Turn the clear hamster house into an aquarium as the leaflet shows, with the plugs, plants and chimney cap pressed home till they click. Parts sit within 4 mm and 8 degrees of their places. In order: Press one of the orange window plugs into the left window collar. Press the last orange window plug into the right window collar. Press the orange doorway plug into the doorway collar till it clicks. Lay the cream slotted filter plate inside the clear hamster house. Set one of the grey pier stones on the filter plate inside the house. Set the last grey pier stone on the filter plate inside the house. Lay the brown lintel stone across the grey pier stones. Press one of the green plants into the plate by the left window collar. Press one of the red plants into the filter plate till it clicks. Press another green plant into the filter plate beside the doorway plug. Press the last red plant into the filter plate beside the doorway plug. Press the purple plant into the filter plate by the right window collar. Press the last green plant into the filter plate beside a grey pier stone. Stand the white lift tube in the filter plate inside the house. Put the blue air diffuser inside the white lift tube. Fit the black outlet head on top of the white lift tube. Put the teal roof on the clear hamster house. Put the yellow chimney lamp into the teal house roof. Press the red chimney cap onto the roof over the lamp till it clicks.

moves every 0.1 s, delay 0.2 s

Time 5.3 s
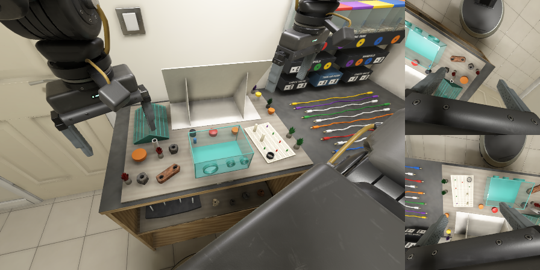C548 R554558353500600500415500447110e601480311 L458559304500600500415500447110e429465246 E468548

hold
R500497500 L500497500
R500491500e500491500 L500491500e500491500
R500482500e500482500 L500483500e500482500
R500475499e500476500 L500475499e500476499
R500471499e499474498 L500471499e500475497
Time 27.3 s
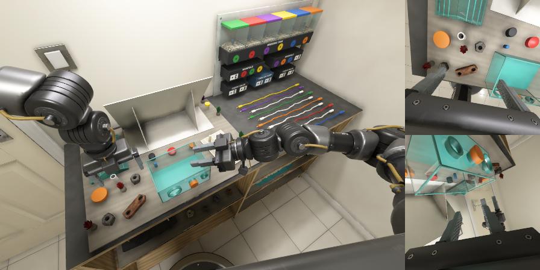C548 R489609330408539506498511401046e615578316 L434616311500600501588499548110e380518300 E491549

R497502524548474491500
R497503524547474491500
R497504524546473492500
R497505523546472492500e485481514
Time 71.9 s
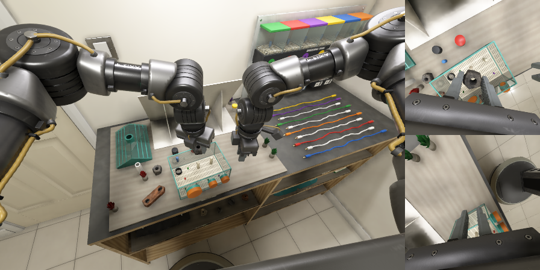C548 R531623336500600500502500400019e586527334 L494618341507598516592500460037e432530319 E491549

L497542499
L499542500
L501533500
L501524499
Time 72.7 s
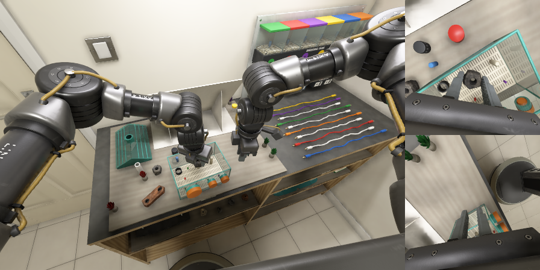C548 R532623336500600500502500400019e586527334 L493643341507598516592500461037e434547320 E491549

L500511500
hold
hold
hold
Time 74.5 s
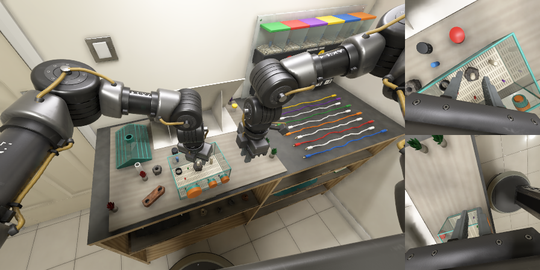C548 R537618331500600500541500409019e593523330 L493631341507598516592500461042e432537319 E491549

R512488488499471499500 L450469495500502500500
R507493493500482499500 L441484495499503500500
R503497497500492500500 L438498495
L442514495499502501500
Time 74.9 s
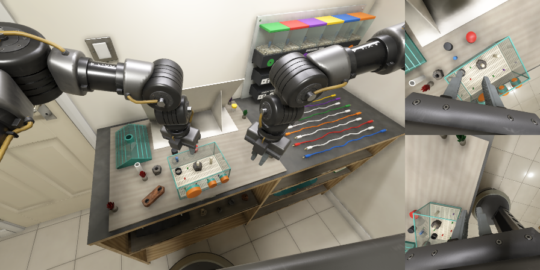C548 R544612325500600500580500439019e599519327 L474615339507598517591500459042e413527316 E491549

R500500500 L449529495500502501500
L461542496
L477551498500501500500e483534497
L489550499
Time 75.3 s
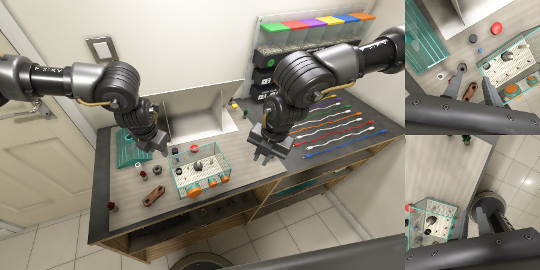C548 R544612325500600500580500441019e600519327 L454624337507598516590500457042e394534311 E491549

L497539499
L500524500
hold
L500502500500500500500
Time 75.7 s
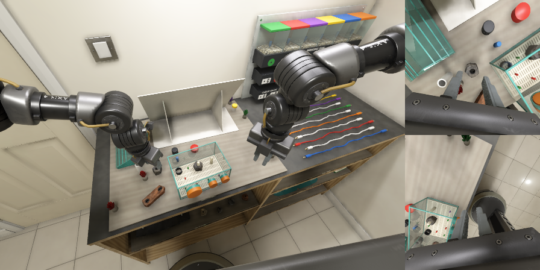C548 R544612325500600500580500441019e600519326 L451640337507598516590500456042e393545311 E491549

L500500499
hold
L501500500500500500514
L500503501
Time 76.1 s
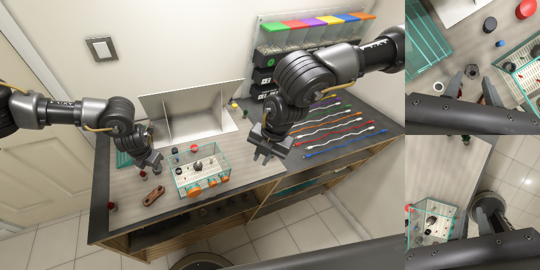C548 R544612325500600500580500440019e600519327 L451641337507598516590500456042e393545312 E491549

L500507501
L500513501
L500517500
L500517500
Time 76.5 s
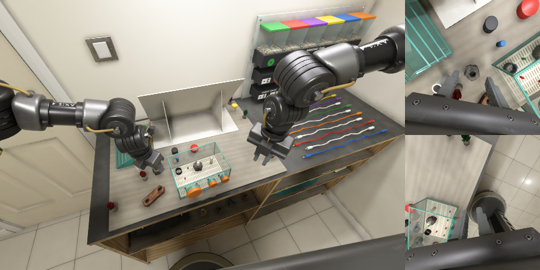C548 R544612325500600500580500440019e600519327 L451645337507599516590500456056e394548312 E491549

L500515500
L500509500
hold
hold
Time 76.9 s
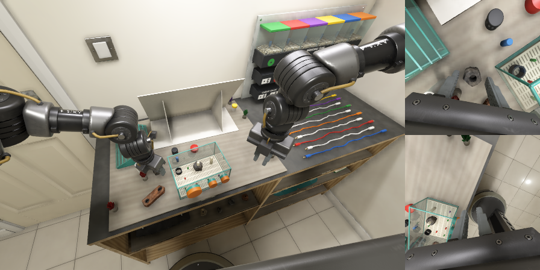C548 R544612325500600500580500440019e600519327 L451650337507599516590500456056e394552312 E491549

L500500500
hold
L500500500500500500460
L500500500500500500460
L500500500500500500460
L500500500500500500460
L500500500500500500490
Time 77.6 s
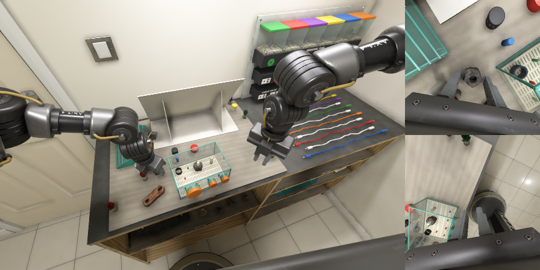C548 R544612325500600500580500440019e600519327 L451650337507599516590500456038e394552312 E491549

L500500500500500500490
L500492500500500500490
L500480500
L501464500
L503452499
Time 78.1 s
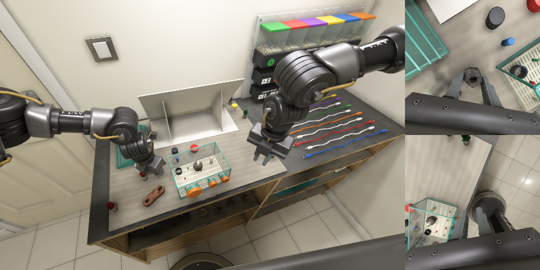C548 R544612325500600500580500440019e600519326 L451647337507598516590500456037e394550312 E491549

L511445501e507458501
L522447503e518458504
L536453505500501500500
L546464506500502501500
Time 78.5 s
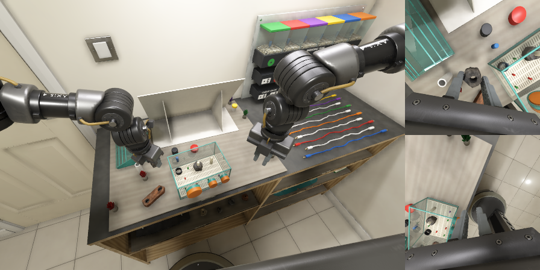C548 R544612325500600500580500440019e600519327 L454629338508598516590500456037e396535312 E491549

L553474508500502500500
L557484509500502500500
L558492509500502500500
L559500508500502500500
